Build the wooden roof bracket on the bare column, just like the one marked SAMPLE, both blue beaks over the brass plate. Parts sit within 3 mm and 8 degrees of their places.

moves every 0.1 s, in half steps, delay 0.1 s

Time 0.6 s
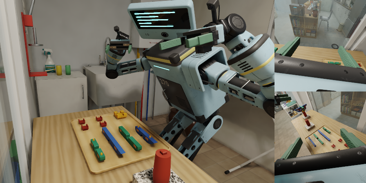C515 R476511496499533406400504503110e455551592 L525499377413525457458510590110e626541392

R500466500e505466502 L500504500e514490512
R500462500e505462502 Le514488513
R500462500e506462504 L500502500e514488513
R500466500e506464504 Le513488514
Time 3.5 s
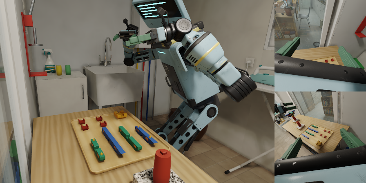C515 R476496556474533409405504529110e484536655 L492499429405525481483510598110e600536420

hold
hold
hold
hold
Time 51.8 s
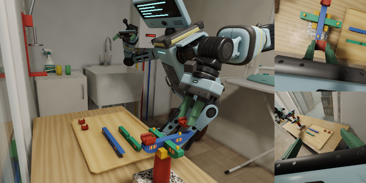C515 R476496555474533409404504529110e484536655 L539552367467593483452500588028e615492426

L504502494
hold
hold
L498500501
L495500498
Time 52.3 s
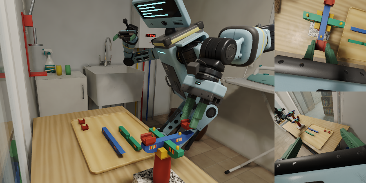C515 R476496555474533409404504529110e484536655 L539552367467593482452500588028e615492426

L492500497
L491502495
L491502495
L491500495
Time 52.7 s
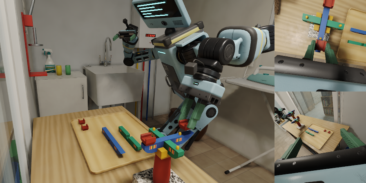C515 R476496555474533409404504529110e484536655 L537552366467593482452500588028e613492425

L491500495
L490502496
L490502496
L491502495
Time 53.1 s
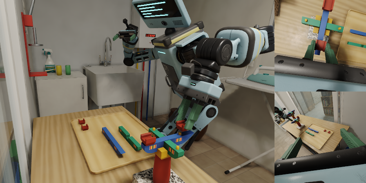C515 R476496555474533409404504529110e484536655 L535552365467593482452500588028e611493423

L493502494
L494506496
L495508498
L497510499
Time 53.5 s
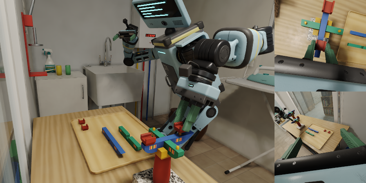C515 R476496555474533409404504529110e484536655 L534554364467593482452500588028e610494423

L500510500
L500510500
L500510500
hold
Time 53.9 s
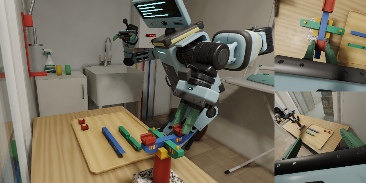C515 R476496556474533409404504529110e484536655 L534556364467593482452500588028e610494422

hold
hold
L500500500499500498518
hold
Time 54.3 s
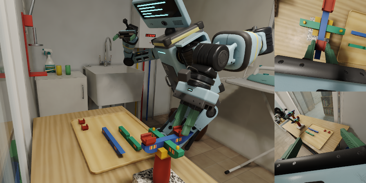C515 R476496555474533409404504529110e484536655 L534556364468593482452500588036e610494422

hold
hold
L500490500
L500470500
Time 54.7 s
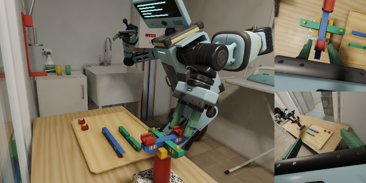C515 R476496555474533409404504529110e484536655 L534555364468593482452501588046e610494422

L484458513
L457458538
L431472562e481504491
L416490577e472512486
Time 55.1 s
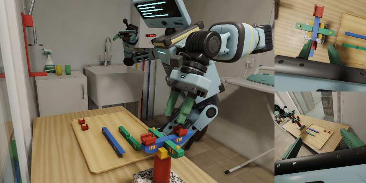C515 R476496556474533409404504529110e484536655 L525547371468593482452501588046e608493422

L409508582501500502500e462516482
L409518582e454524478
L411524582
L411528582
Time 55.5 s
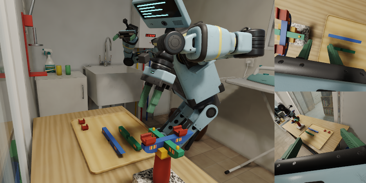C515 R476496555474533409405504529110e484536655 L505550390468593482452500588046e597498417

L411534582
L412538579
L414542578501500502500
L414544578
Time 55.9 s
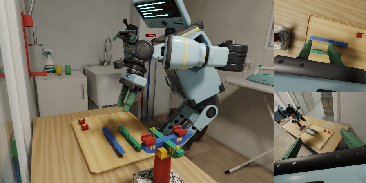C515 R476496555474533409405504529110e484536655 L485558407468593482452500588046e580512413

L416546577
L416548577
L417554577e407558522
L418556574
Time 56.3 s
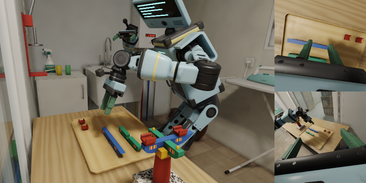C515 R476496555474533409405504529110e484536655 L467570424468593482452500588046e559528416

L420556573499500503500
L424560572
L433558563
L443548550
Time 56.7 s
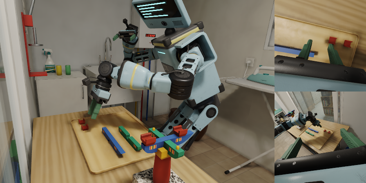C515 R476496556474533409405504529110e484536655 L450582439467593482452500588046e541538425

L457538538
L472528527
L485518515
L492508508
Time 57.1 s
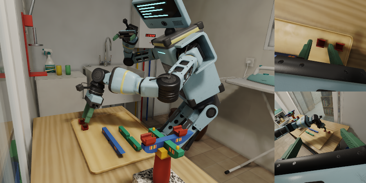C515 R476496556474533409404504529110e484536655 L443589446467593482452500588046e534543431

hold
hold
hold
L499516498
L498530496
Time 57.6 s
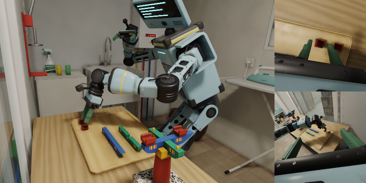C515 R476496556474533409404504529110e484536655 L442589446467593482452500588046e534543431

L498534496
L499528498
L502526499
L500522500
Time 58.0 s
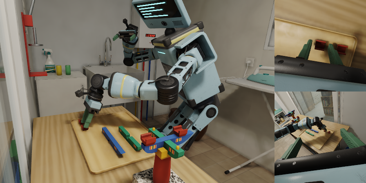C515 R476496555474533409404504529110e484536655 L442596445467593482452500588046e534546432

L500512500
hold
hold
L500500500500500500460
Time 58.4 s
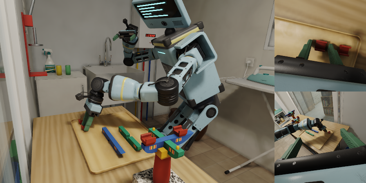C515 R476496555474533409404504529110e484536655 L442598445467593482452500588046e534546433

L500500500500500500460
L500500500500500500464
hold
hold
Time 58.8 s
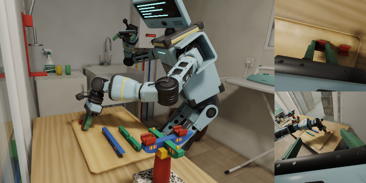C515 R476496555474533409404504529110e484536655 L442598445467593482452500588028e534546433

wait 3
L500480500
L503458497
L518434481
L534420464
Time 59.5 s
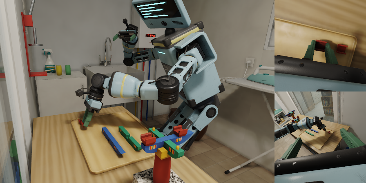C515 R476496556474533409404505529110e484536655 L444590444467593482452500588028e535543430

L551418446500500500500
L562426432
L572434424
L575440420500500500500
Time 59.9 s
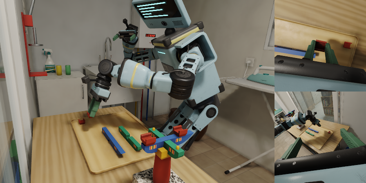C515 R476496555474533409404504529110e484536655 L457573430466592481452500588028e549533420

L576446418
L578452417
L579456416
L581460415
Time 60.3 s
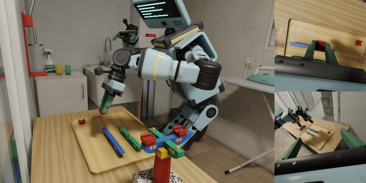C515 R476496555474533409404504529110e484536655 L475562411466592481452500588028e569521414

L581462413
L581464413
L582466413
L583470410e569446514
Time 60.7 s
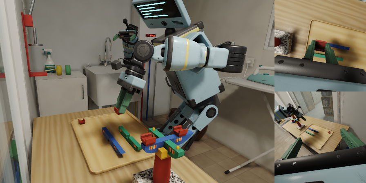C515 R476496555474533409404504529110e484536655 L493554392466592482452500588028e588505414

L583472410
L583474410497500499500
L584480412
L584484412
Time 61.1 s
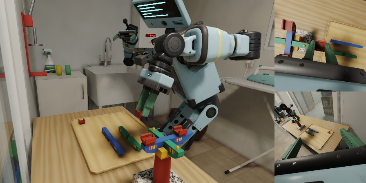C515 R476496556474533409404504529110e484536655 L512548373466592481452500588028e599497418

L582488411
L581496413e515504504
L571506426e509512501
L556514442
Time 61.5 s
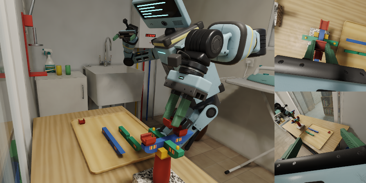C515 R476496555474533409404504529110e484536655 L529547355465592481452500588028e603497419

L534520464
L516522482
L506516493
hold
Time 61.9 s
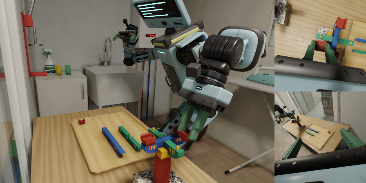C515 R476496555474533409404504529110e484536655 L534551349466592481452500588028e602498419

L500502500
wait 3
L495500498
L491500495
L491502495
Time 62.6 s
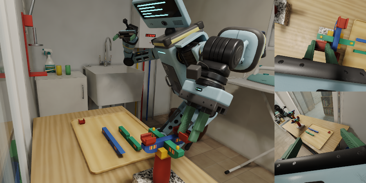C515 R476496556474533409404504529110e484536655 L533552349466592481452500588028e601498418

L491502495
L491500495502498499500
L490500496
L490502496
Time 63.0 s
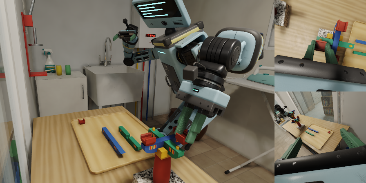C515 R476496556474533409404504529110e484536655 L531552348466592482451500587028e598500417

L491502495
L491502495
L491504495
L494506496
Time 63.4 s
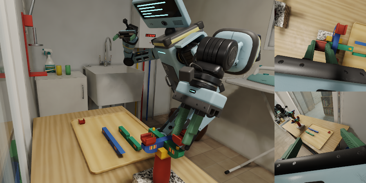C515 R476496556474533409404504529110e484536655 L529552347466592481451500587028e596501416

L495508498
L497510499
L500510500
L500510500
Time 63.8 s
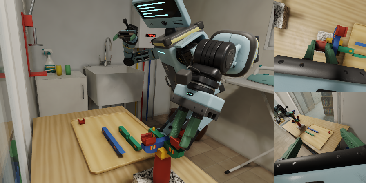C515 R476496555474533409404504529110e484536655 L529554346466592481451500587028e595502416

L500510500
hold
hold
hold
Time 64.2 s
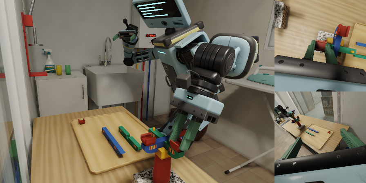C515 R476496556474533409404504529110e484536655 L529556346466592481451500587028e595502416

L500500500502500499518
hold
hold
hold
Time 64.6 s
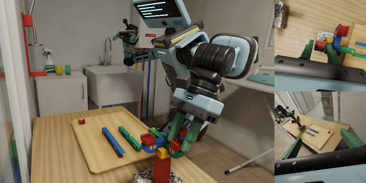C515 R476496555474533409404504529110e484536655 L528556346467593482451499587046e595502416

L500490500
L500472500
L487460514
L464462544
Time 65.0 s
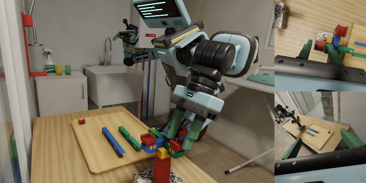C515 R476496555474533409404504529110e484536655 L528552346467592482451499587046e595501416

L443476570
L429492584
L424506591e495508498
L423516594
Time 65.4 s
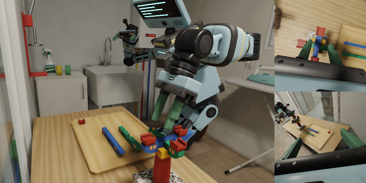C515 R476496556474533409404504529110e484536655 L515548362467593482451500587046e596500416

L423520594
L424524593
L424526593
L426528590
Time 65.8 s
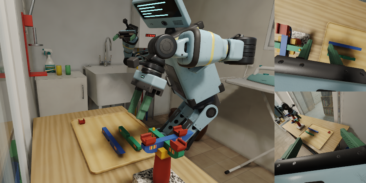C515 R476496556474533409404504529110e484536655 L498552383467593482451500587046e588505414

L426530590
L426532590
L426534590
L427536590501500502500
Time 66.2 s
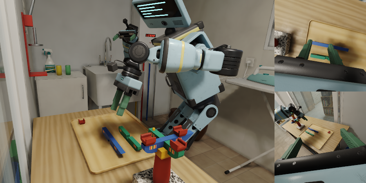C515 R476496555474533409404504529110e484536655 L481559403467593482451500587046e574517413

L427536590
L427536590e416550518
L427538590e415546525
L428540587e414546532
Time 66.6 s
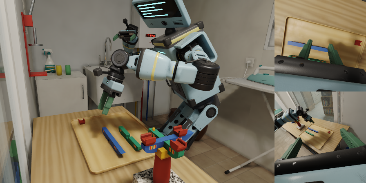C515 R476496555474533409404504529110e484536655 L465567423467593482451500587046e555528417

L428544587
L429544589
L430544586502500499500
L433544583
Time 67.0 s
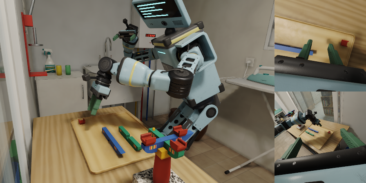C515 R476496555474533409405504529110e484536655 L449577442467593482451500587046e537538428

L441542575
L452534562
L463526546
L472518531
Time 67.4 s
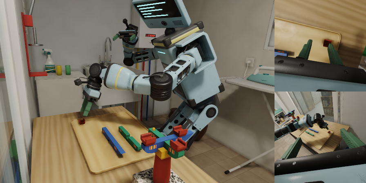C515 R476496556474533409405504529110e484536655 L437585457468593483451499587046e524543438

L483512520
L493506509
L499502503
hold
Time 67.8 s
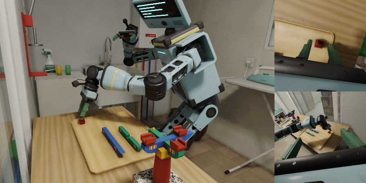C515 R476496555474533409404504529110e484536655 L434588461468593482451499587046e522544441

hold
L502518499498502501500
L501534497
L501540497
L500534500
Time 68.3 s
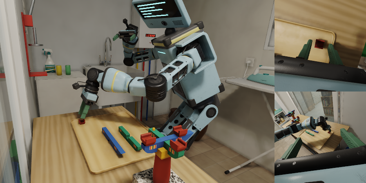C515 R476496555474533409404504529110e484536655 L434593460467593482452500588046e523546441

L501530502
L501522502
L500512500
hold
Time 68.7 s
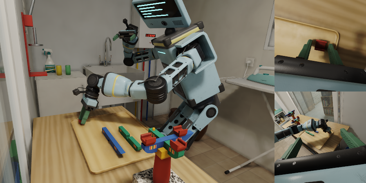C515 R476496556474533409404504529110e484536655 L434598461467593482452500588046e524548442

hold
L500500500500500500460
L500500500500500500460
L500500500500500500461
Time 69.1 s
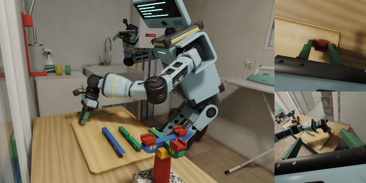C515 R476496555474533409404504529110e484536655 L434599461467593482452500588032e524548442

hold
hold
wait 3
L500480500
L503456497
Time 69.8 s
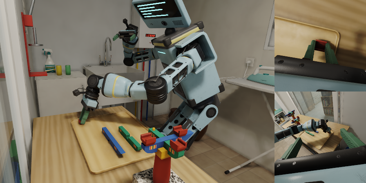C515 R476496555474533409404504529110e484536655 L434598461467593482452500588028e523548442

L517432480
L536420463
L554422442
L567428428
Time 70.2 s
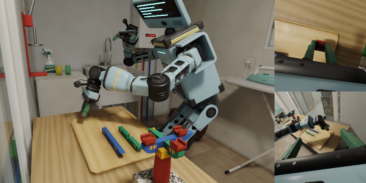C515 R476496556474533409404504529110e484536655 L439583455466592482452500588028e530541433

L575438420
L580446418e585454440
L583454415e592450446
L583458415e596450455
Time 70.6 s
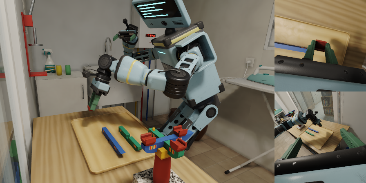C515 R476496555474533409404504529110e484536655 L456570438467592482452500588028e548531420

L583462415
L584464412
L584468412
L586470411
